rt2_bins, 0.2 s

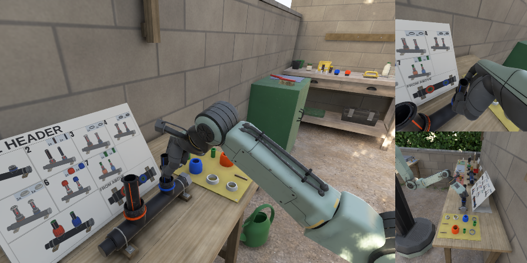R 684 77 126, 30 32 -90, 76 -65 2, 9, tips 25 36 126, 24 76 127, 8 52 79, -13 50 71. Base. Camera 287 359 475, 63 -65 -43, -71 -70 2

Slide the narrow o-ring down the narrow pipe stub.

0 128 128 112 128 128 128 255 128 128 128 128 128 128 128 129 127 128 128 127 128 128 128
